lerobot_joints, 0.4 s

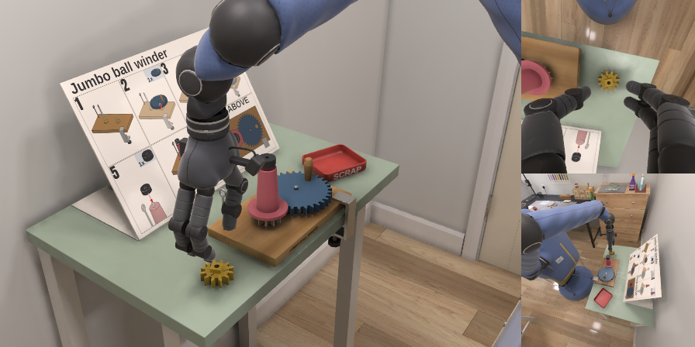R joints 139 3 -105 106 -62 43 92, 555 203 89, 0 0 -100, -27 96 0, 58, tips 0 -41 176, 15 39 178, -15 40 178. Torso joints 319. Base. Camera -44 681 651, 62 -60 -51, -70 -71 -1
{"j1.pos": 139.3, "j2.pos": 2.6, "j3.pos": -105.4, "j4.pos": 106.1, "j5.pos": -61.8, "j6.pos": 43.1, "j7.pos": 92.3, "grip.pos": 38, "thumb_x.pos": 0.0, "thumb_y.pos": -41.0, "thumb_z.pos": 176.3, "index_x.pos": 15.2, "index_y.pos": 39.5, "index_z.pos": 177.8, "middle_x.pos": -15.2, "middle_y.pos": 39.7, "middle_z.pos": 178.1, "t1.pos": 318.8, "forward.pos": 0.0, "left.pos": 0.0, "turn_left.pos": 0.0}

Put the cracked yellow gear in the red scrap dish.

{"j1.pos": 138.4, "j2.pos": 2.5, "j3.pos": -105.4, "j4.pos": 106.7, "j5.pos": -61.6, "j6.pos": 41.9, "j7.pos": 92.9, "grip.pos": 38, "thumb_x.pos": 0.0, "thumb_y.pos": -41.1, "thumb_z.pos": 176.3, "index_x.pos": 15.2, "index_y.pos": 40.0, "index_z.pos": 178.1, "middle_x.pos": -15.2, "middle_y.pos": 40.4, "middle_z.pos": 177.9, "t1.pos": 318.5, "forward.pos": 0.0, "left.pos": 0.1, "turn_left.pos": 0.1}
